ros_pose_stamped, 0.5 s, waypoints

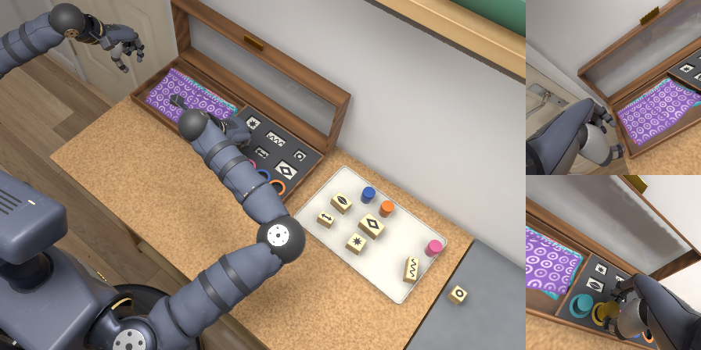R 575 -59 79, 0 1 -100, 97 -26 0, 24, tips 15 26 124, 25 64 125, 6 66 125, -10 43 56, -22 42 51. L 589 273 168, -1 -9 -100, -100 9 0, 19, tips 15 -23 124, 15 -70 126, 6 -43 74, -10 -41 66, -21 -39 60. Base. Camera 55 -492 1081, 43 27 -86, 57 -82 2
right_pose: {position: {x: 0.5747, y: -0.0593, z: 0.0794}, orientation: {x: -0.793, y: -0.609, z: -0.001, w: 0.003}}
right_gripper: {position: 0.0239}
right_thumb: {thumb_x: 0.0147, thumb_y: 0.0262, thumb_z: 0.1242}
right_index: {index_x: 0.0246, index_y: 0.0639, index_z: 0.1254}
right_middle: {middle_x: 0.0058, middle_y: 0.0663, middle_z: 0.1250}
right_ring: {ring_x: -0.0097, ring_y: 0.0426, ring_z: 0.0559}
right_little: {little_x: -0.0219, little_y: 0.0419, little_z: 0.0508}
left_pose: {position: {x: 0.5886, y: 0.2733, z: 0.1677}, orientation: {x: 0.675, y: -0.737, z: 0.030, w: 0.031}}
left_gripper: {position: 0.0188}
left_thumb: {thumb_x: 0.0147, thumb_y: -0.0229, thumb_z: 0.1244}
left_index: {index_x: 0.0150, index_y: -0.0703, index_z: 0.1256}
left_middle: {middle_x: 0.0062, middle_y: -0.0432, middle_z: 0.0742}
left_ring: {ring_x: -0.0102, ring_y: -0.0406, ring_z: 0.0660}
left_little: {little_x: -0.0211, little_y: -0.0394, little_z: 0.0595}
base: {forward: 0.0000, left: 0.0000, turn_left: 0.000}

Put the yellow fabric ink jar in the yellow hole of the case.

right_pose: {position: {x: 0.5758, y: -0.0596, z: 0.0723}, orientation: {x: -0.796, y: -0.605, z: 0.002, w: -0.001}}
right_gripper: {position: 0.0090}
right_thumb: {thumb_x: 0.0166, thumb_y: 0.0429, thumb_z: 0.1194}
right_index: {index_x: 0.0228, index_y: 0.0541, index_z: 0.1225}
right_middle: {middle_x: 0.0055, middle_y: 0.0592, middle_z: 0.1230}
right_ring: {ring_x: -0.0097, ring_y: 0.0428, ring_z: 0.0558}
right_little: {little_x: -0.0214, little_y: 0.0413, little_z: 0.0511}
left_pose: {position: {x: 0.5886, y: 0.2735, z: 0.1676}, orientation: {x: 0.675, y: -0.737, z: 0.030, w: 0.031}}
left_gripper: {position: 0.0183}
left_thumb: {thumb_x: 0.0146, thumb_y: -0.0236, thumb_z: 0.1245}
left_index: {index_x: 0.0148, index_y: -0.0701, index_z: 0.1256}
left_middle: {middle_x: 0.0061, middle_y: -0.0433, middle_z: 0.0740}
left_ring: {ring_x: -0.0103, ring_y: -0.0406, ring_z: 0.0662}
left_little: {little_x: -0.0214, little_y: -0.0391, little_z: 0.0593}
base: {forward: 0.0001, left: 0.0000, turn_left: 0.000}
